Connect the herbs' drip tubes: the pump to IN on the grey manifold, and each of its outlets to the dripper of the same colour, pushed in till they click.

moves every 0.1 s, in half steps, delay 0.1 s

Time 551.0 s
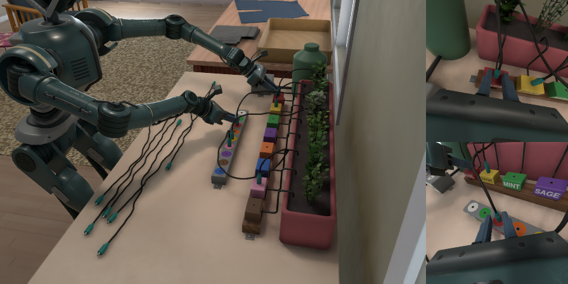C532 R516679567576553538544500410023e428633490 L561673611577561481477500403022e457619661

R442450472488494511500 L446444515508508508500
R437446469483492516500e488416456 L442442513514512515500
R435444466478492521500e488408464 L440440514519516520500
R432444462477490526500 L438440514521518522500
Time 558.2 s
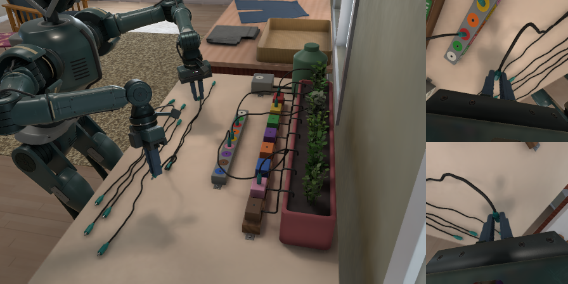C532 R461657459516596478558473423013e381602447 L484658569511599502405511472013e461597641

R568480491514520472500e513496505 L524486437471492490500
R565480489514520470500 L524486435473492490500
R565478489512518471500 L522486435473492490500
R567478489512518473500 L522484435473492488500
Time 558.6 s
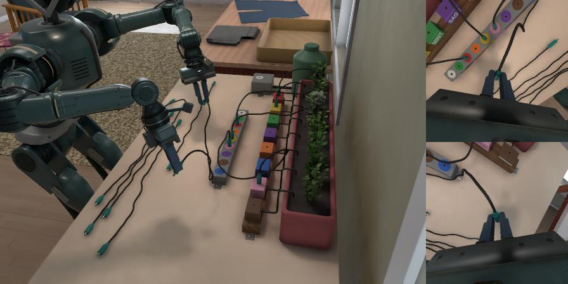C532 R476652456533593484540471413013e385602448 L490655555519597483408511464013e462598638

R568478491514520472500 L522484437473492488500
R566478491514520472500 L524484437473494490500
R565478487512518473500 L524484437473494490500
R567478487512518471500 L522482437473492488500
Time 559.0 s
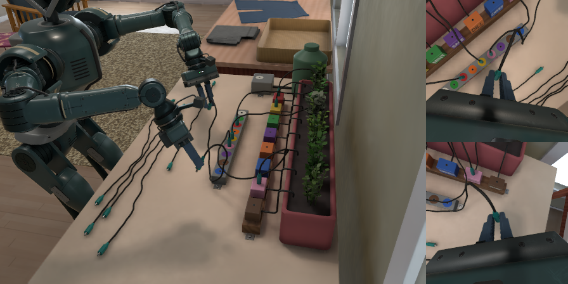C532 R491648454550586487520474406013e389603450 L494652541527590465411510456013e462601634

R567476487514520470500 L522484437473492488500
R565478489514520472500 L522484437473492490500e500506473
R563484488512520473500 L523490441473492490500
R559496488512518473500 L522500444473492490500
